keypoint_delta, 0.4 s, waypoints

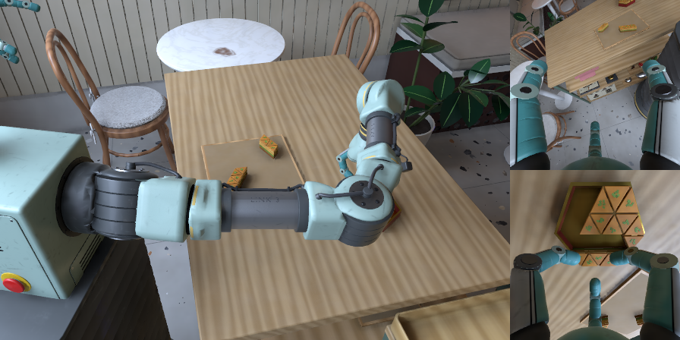R 251 688 729, 0 100 0, -97 0 -24, 47, tips 0 -32 132, 27 16 133, -27 16 132. L -550 414 939, 81 58 11, 22 -12 -97, 142, tips 0 82 147, 71 -41 147, -71 -41 147. Base. Camera 738, 0 66 75, 100 0 0

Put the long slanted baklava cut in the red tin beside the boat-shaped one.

R385467502509495511515502539t500500500i499500500m500500500 L500500500 B500500500
